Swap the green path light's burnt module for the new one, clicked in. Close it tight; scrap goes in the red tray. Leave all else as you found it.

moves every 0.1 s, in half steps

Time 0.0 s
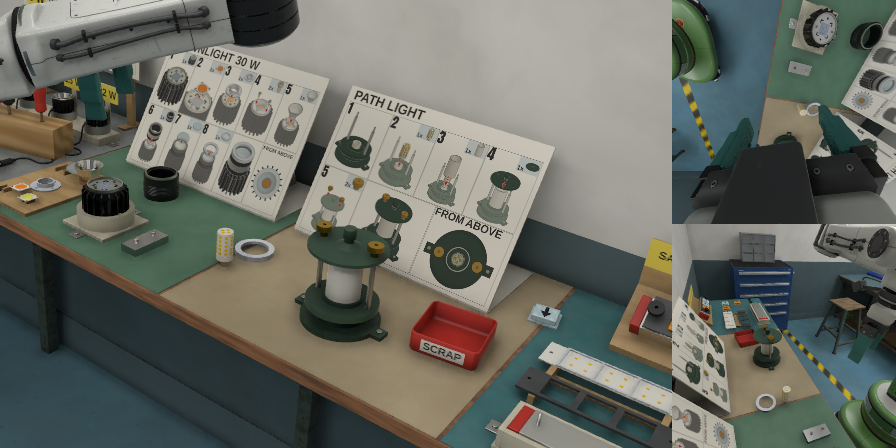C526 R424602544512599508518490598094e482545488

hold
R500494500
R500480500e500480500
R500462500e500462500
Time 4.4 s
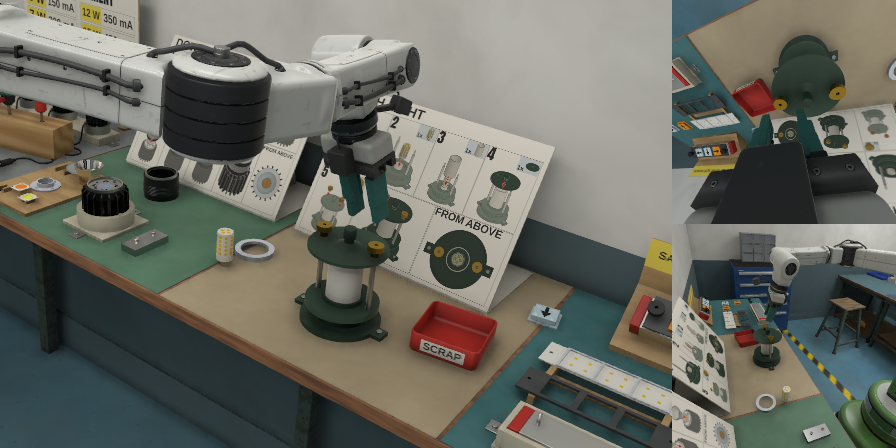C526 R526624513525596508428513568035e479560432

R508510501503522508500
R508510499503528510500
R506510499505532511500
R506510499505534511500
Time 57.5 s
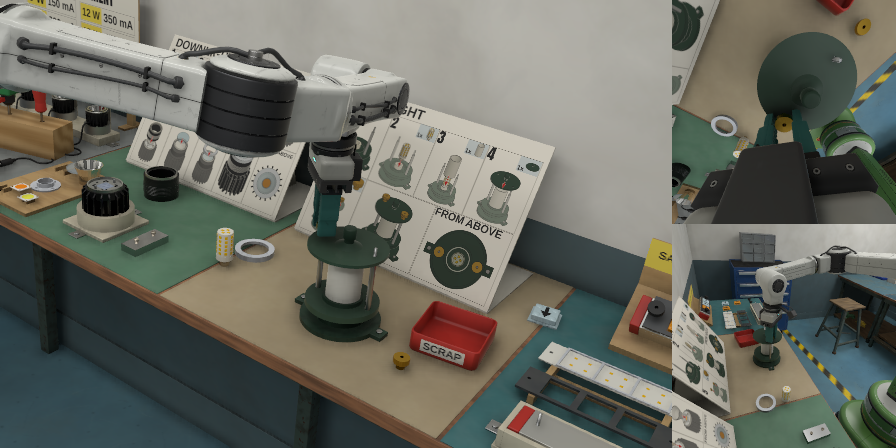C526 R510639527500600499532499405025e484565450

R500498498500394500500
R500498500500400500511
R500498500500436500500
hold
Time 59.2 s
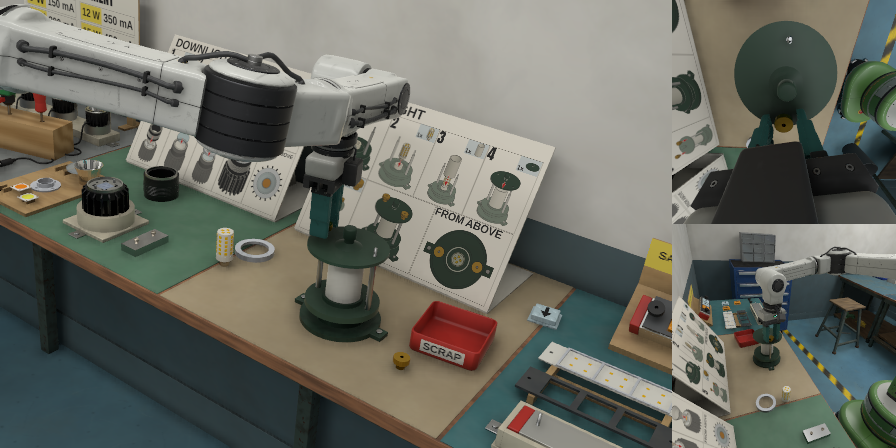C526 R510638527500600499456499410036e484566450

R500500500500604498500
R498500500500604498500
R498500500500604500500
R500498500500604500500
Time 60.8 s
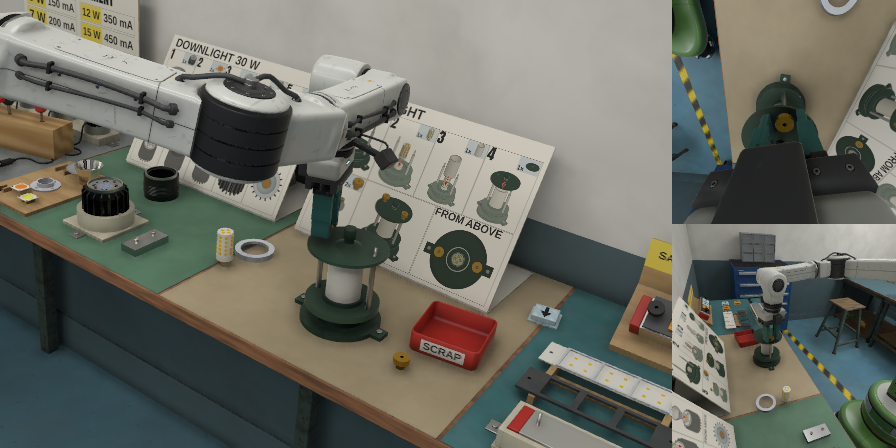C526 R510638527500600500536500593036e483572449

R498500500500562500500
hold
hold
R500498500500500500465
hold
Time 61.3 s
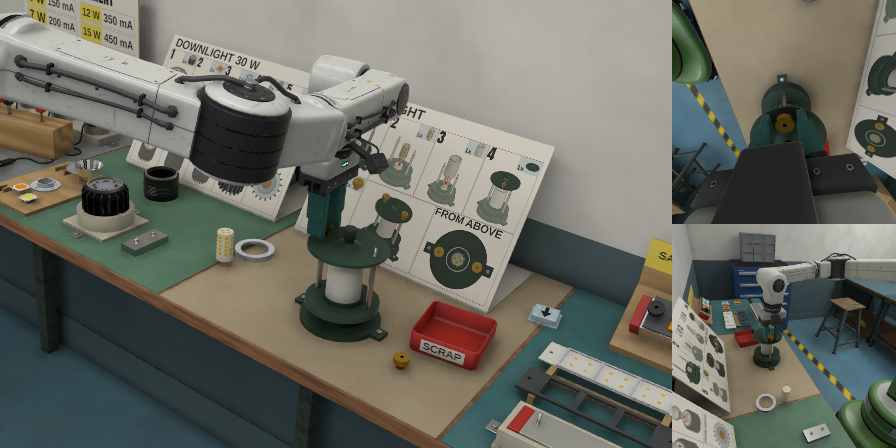C526 R510638527500600500553500585036e483572449

hold
hold
hold
hold
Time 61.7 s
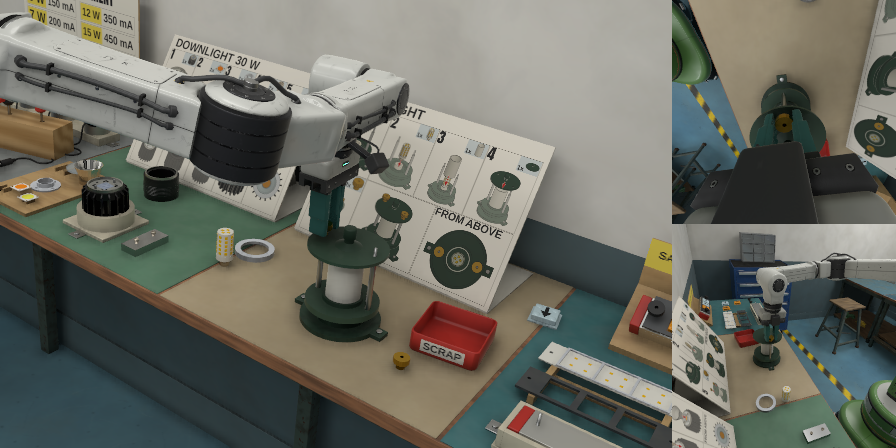C526 R510638527500600501553499585025e483572449

hold
hold
R500500498500454500500
R500498498500410500500
R500498498500392500500
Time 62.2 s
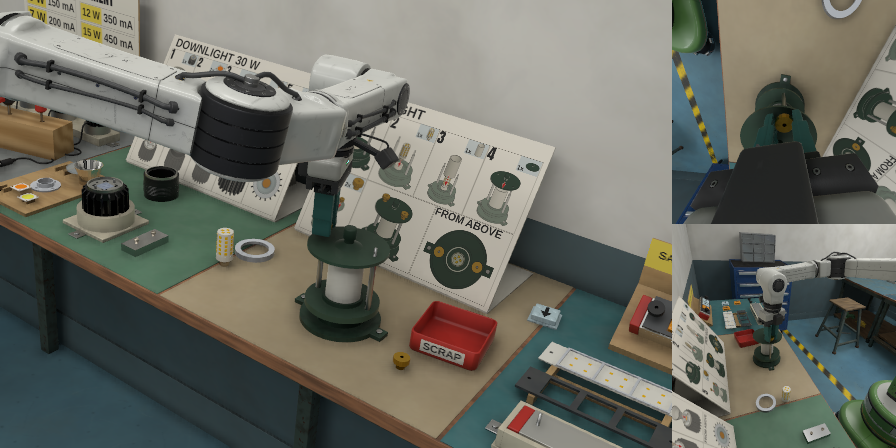C526 R510638527500600501514499599025e483571449

R500498498500388500500
R500498498500388500500e502494502
R500498500500388500500
R500496500500390500500
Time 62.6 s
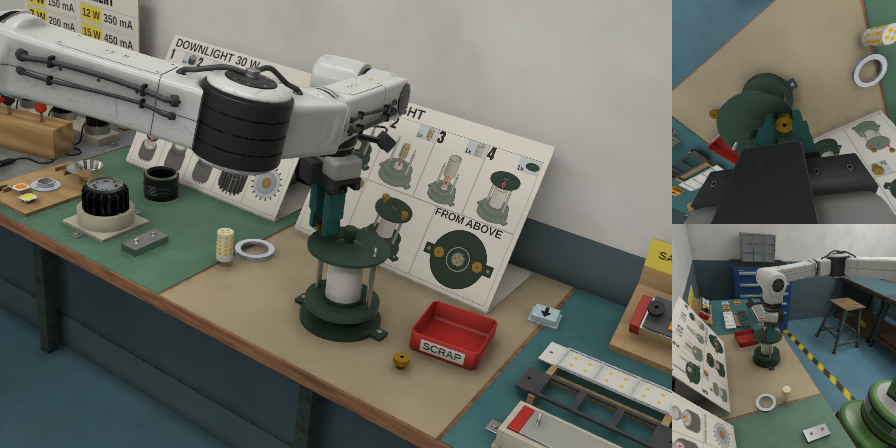C526 R510638527499600500437499578025e483570449

R500496500500390500500
R500496498500388500500
R500496498500388500500
R500496500500390500500
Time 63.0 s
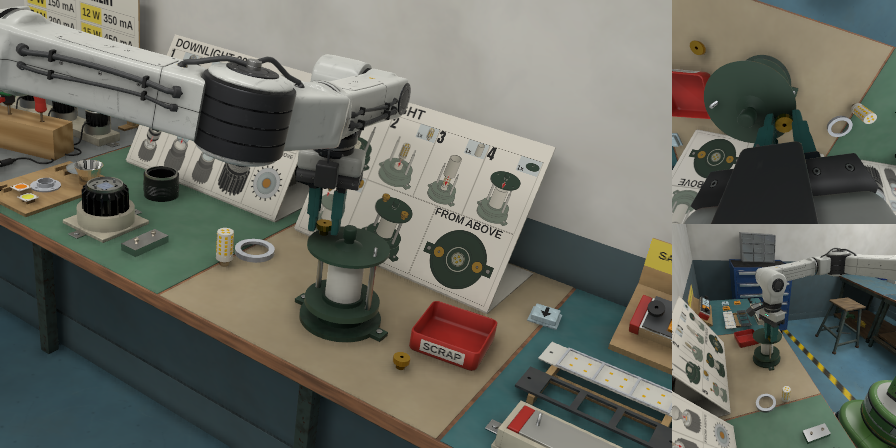C526 R510638527499600500400500508025e484568450

R500496500500390500500
R498494500500388500500e500498500
R498494500500388500500
R498494500500390500500
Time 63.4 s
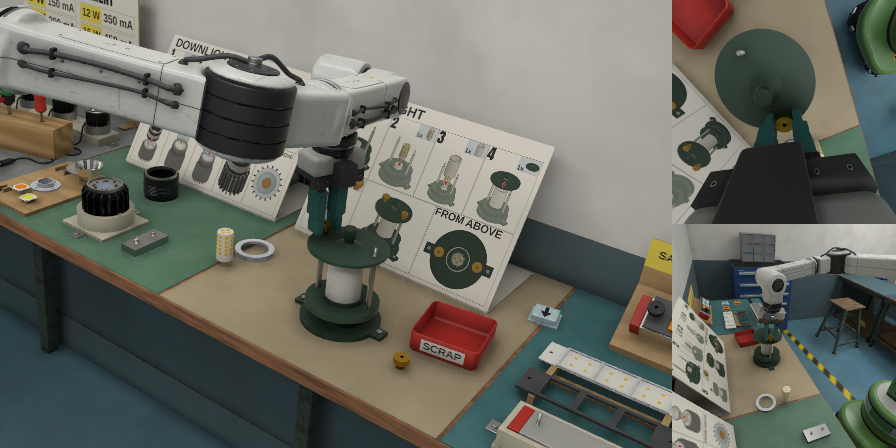C526 R510638527500600500426500433025e484567450

R498494498500390500500
R498494498500388500500
R500494500500396500500
R500498500500434502500
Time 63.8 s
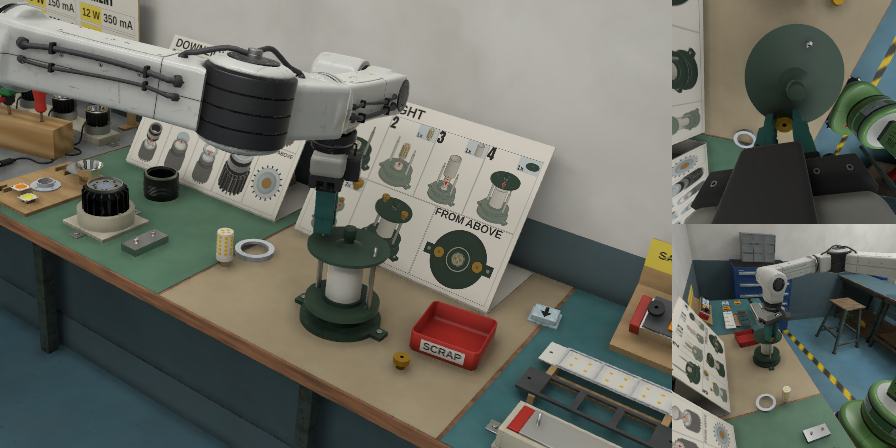C526 R510637527500600500492500400025e484565450

hold
hold
hold
R500488500
R500476500
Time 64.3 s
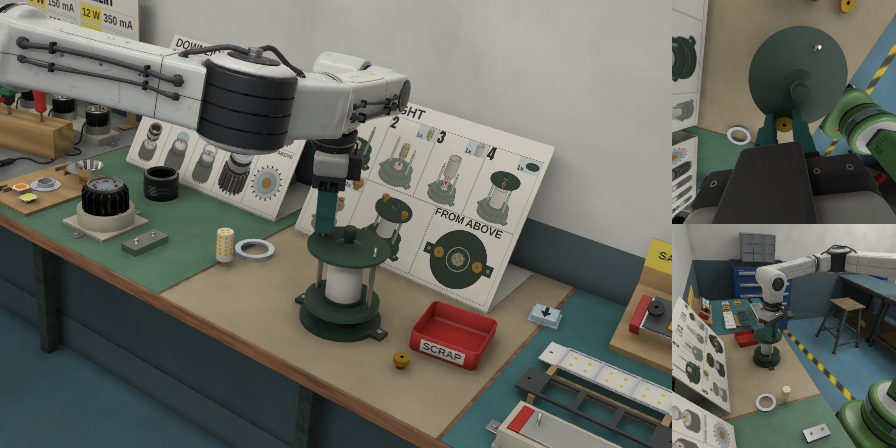C526 R510637527500600500497500400025e484564450

R500470500
R497472504500502500500
R488486527500512500500
R477506551500524500500
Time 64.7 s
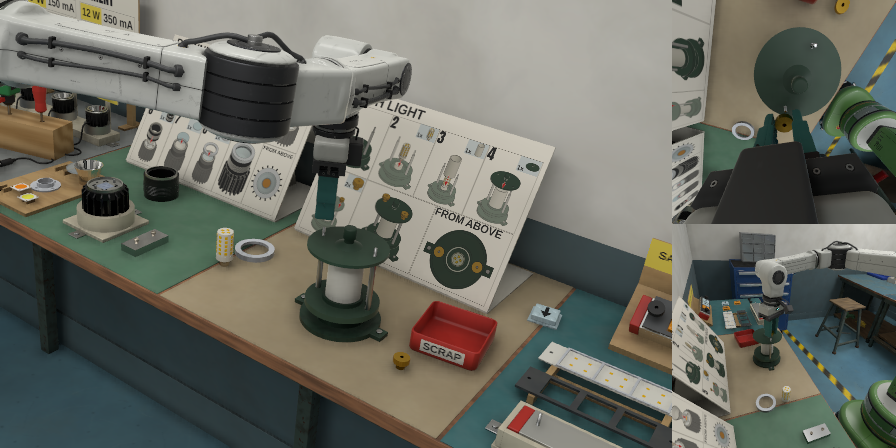C526 R509632529500600500493500400025e484561451

R474524557500532500500
R480534548500534500500
R483542540500534500500
R485548536500534498500e500536534
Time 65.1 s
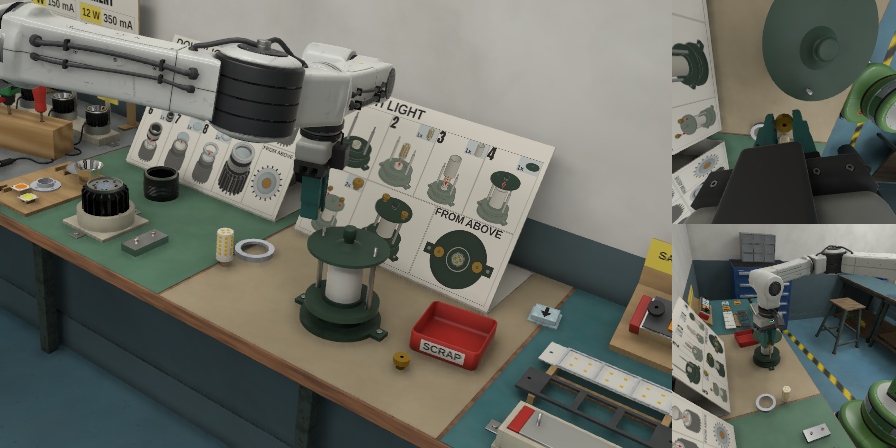C526 R505639539499600499469499405025e486566461

R488550529500536498500
R489552523502536500500
R491554521502534500500
R492558517500534500500
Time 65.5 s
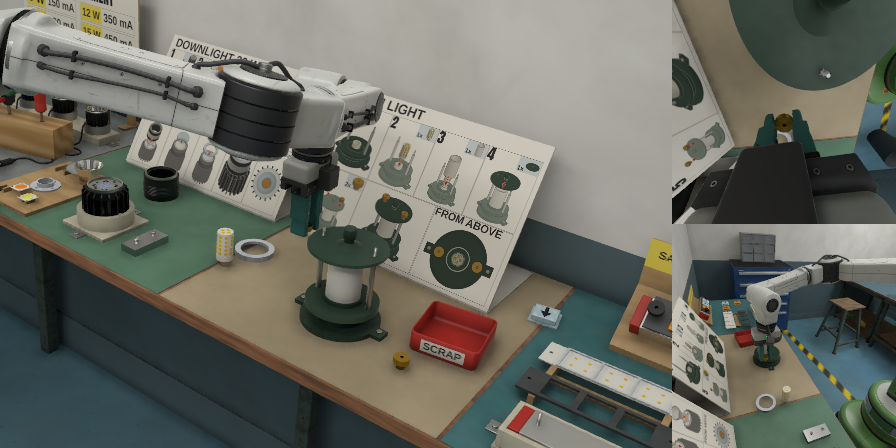C526 R503650545500600500446500416025e485573466

R492558513500534500500
R495558509500534498500
R497560508500532498500
R497560506500528500500
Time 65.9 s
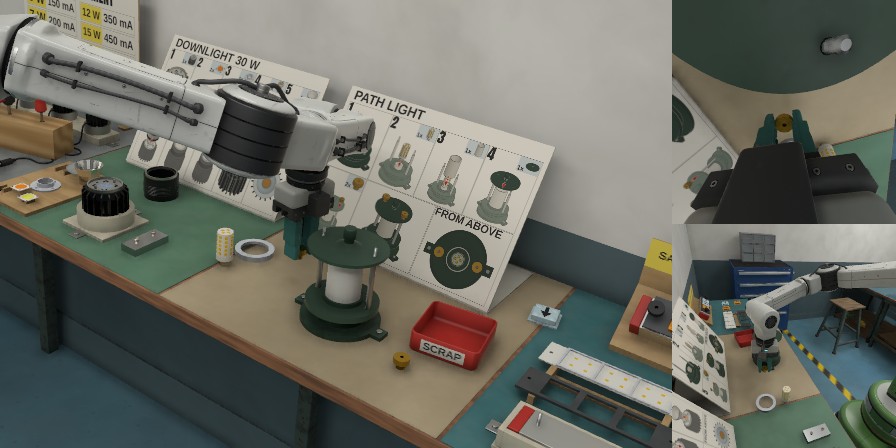C526 R501663547500600500427500432025e483581471

R500552502500518500500
R500540500
R500524500
R500514500
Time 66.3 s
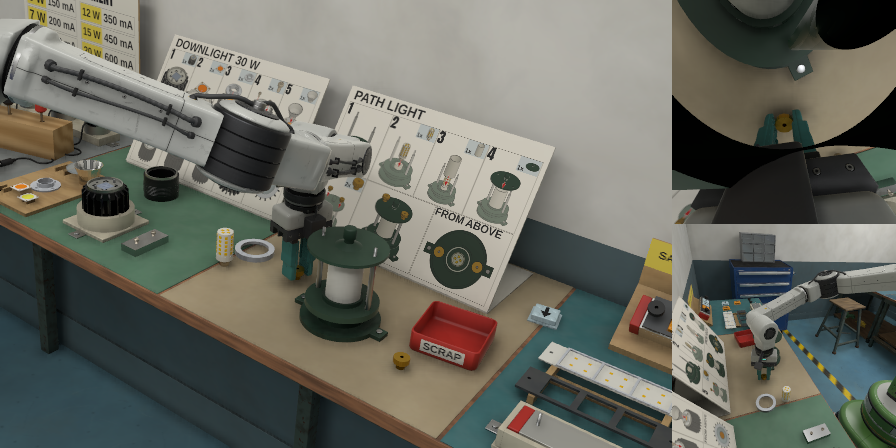C526 R501672548500600500421500438025e482586473

hold
hold
R500502500500500500510
hold
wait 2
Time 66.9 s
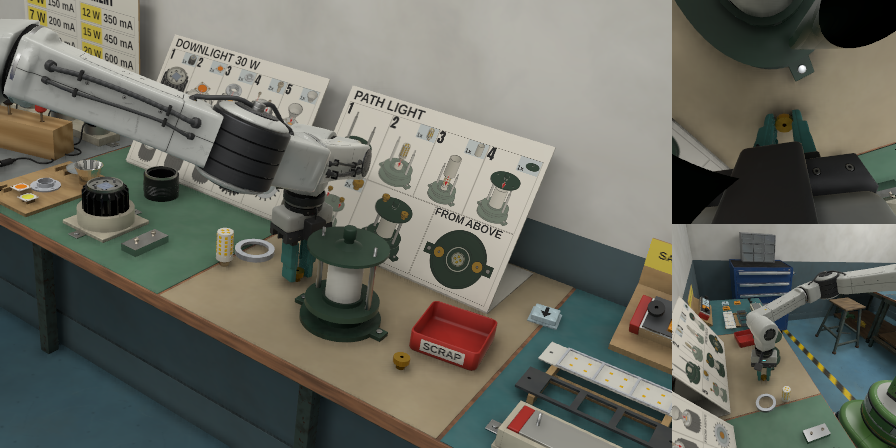C526 R501673548500600500421500438028e481586473

hold
hold
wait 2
R498488500
R498476500
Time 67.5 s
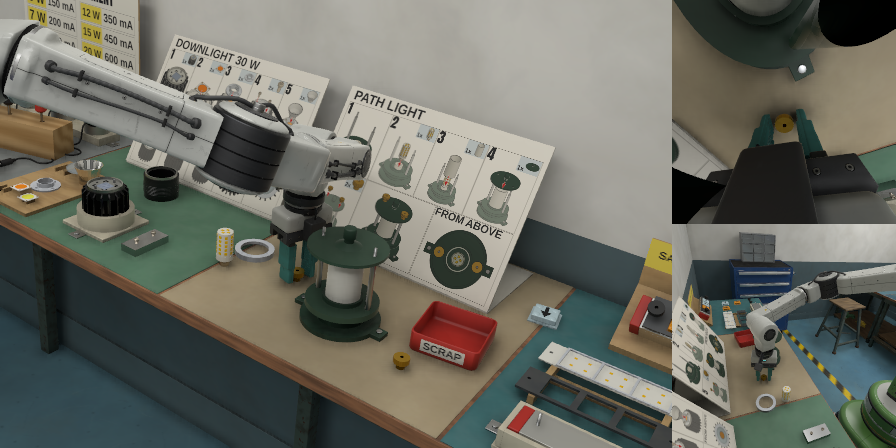C526 R501672548500600500421500438035e482586473

R500458500
R502444500500498500503
R503440496501486496500
R505442495501474492500
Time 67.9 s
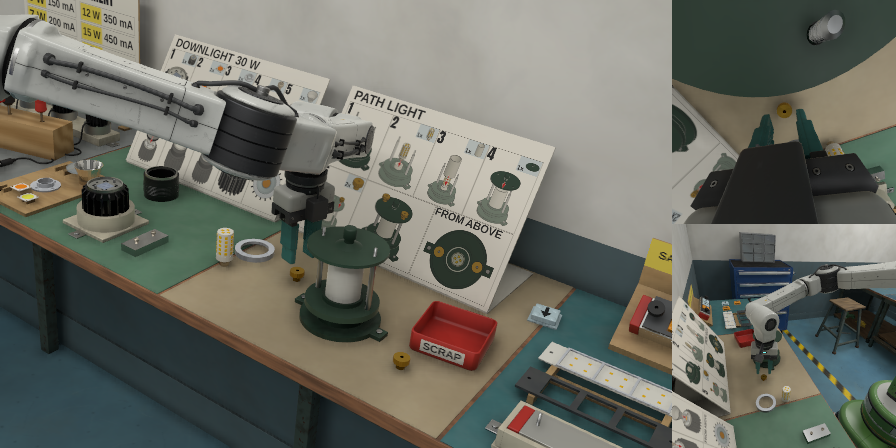C526 R502662548501600500424501435035e483580470

R505448493501470492500e507472481
R507452493501470492500
R507456491501470492500
R509456489501470492500
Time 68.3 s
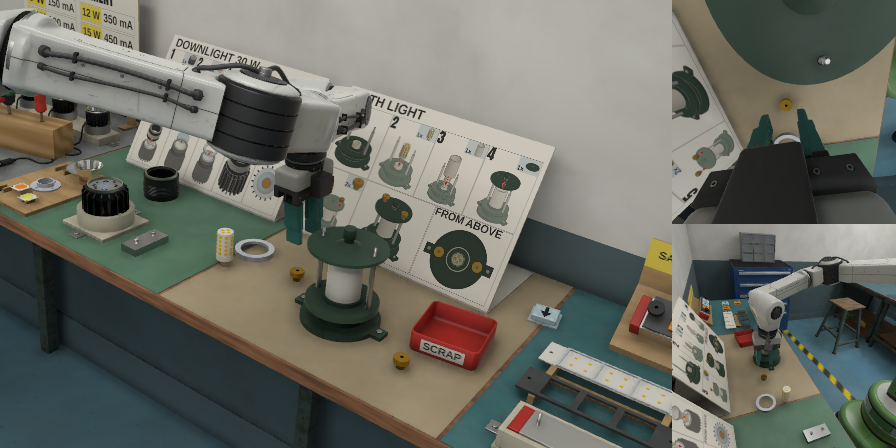C526 R503651546507600502440506420038e485573466

R509456489499470492500
R512456485499472490500
R512458483499472490500
R513460481499470490500
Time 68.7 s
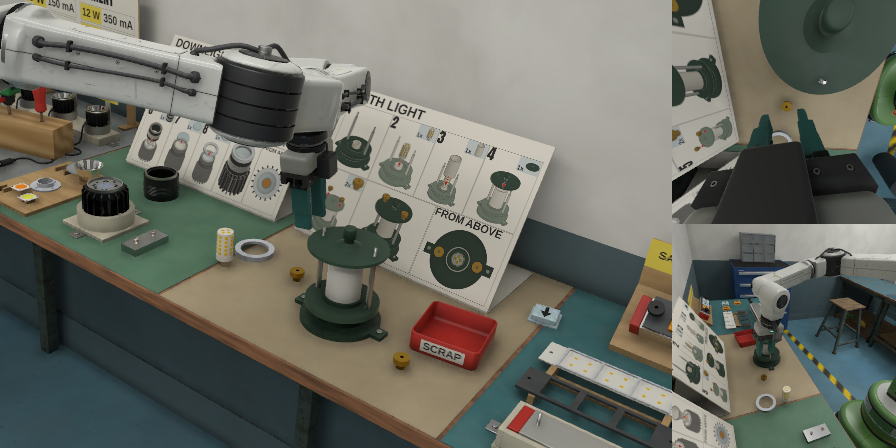C526 R505642543514599504459509409038e485566461

R515462480497470492500
R517462476497472492500
R518464474497472492500
R518466472497470490500
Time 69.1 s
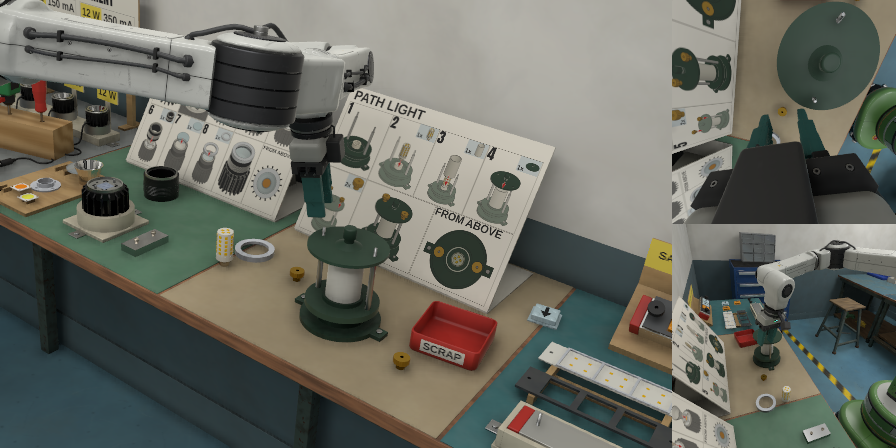C526 R509634538519598506481510402038e485560455

R520470470495470489500
R522472469495472489500
R523476467495472489500
R523480465495472489500
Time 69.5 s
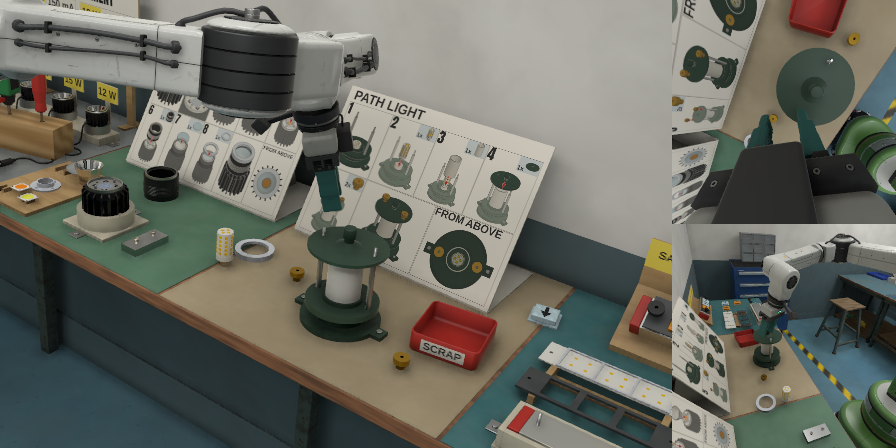C526 R513628532526596508503507400038e484554448

R523484465493472489500
R525490463493474489500
R528498459493476491500
R528508457495478493500
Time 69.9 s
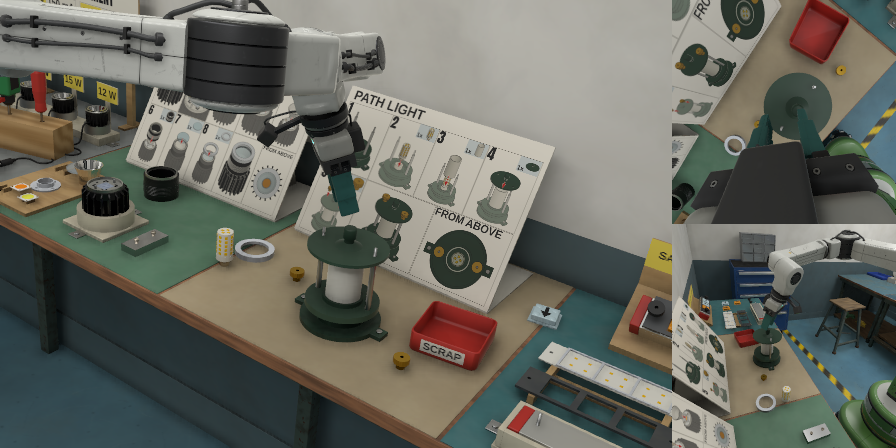C526 R519626524531595509523502403038e482551440

R518522472497488496500
R506536489498496498500e501528490
R500542502
R500538500
